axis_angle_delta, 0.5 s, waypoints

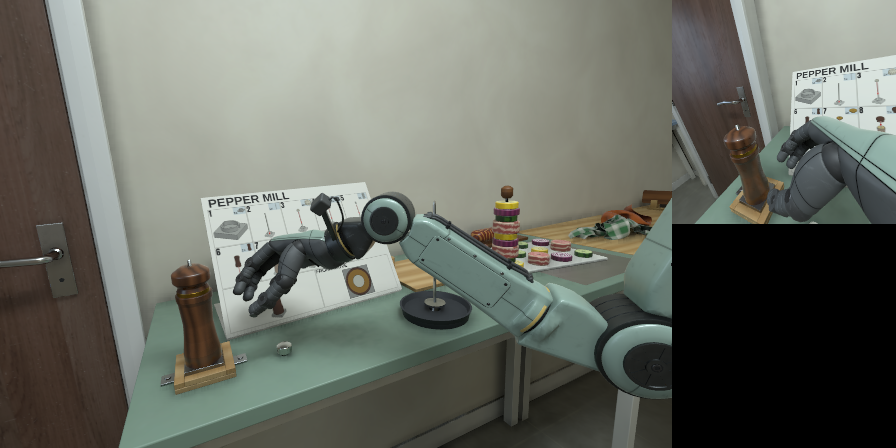R 743 81 112, 50 52 -69, 80 -59 14, 43, tips 20 26 148, 31 88 150, 8 89 149, -14 48 79. Base. Camera 404 488 325, 40 -90 -19, -92 -39 -6

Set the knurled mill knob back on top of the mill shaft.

position: -0.9 -1.2 -0.8; rotation: -0.64 0.18 0.74 21.1; gripper: 3.6; thumb: 0.0 0.5 0.0; index: 0.0 -0.4 0.0; middle: 0.0 -0.5 0.0; ring: 0.0 0.0 0.0
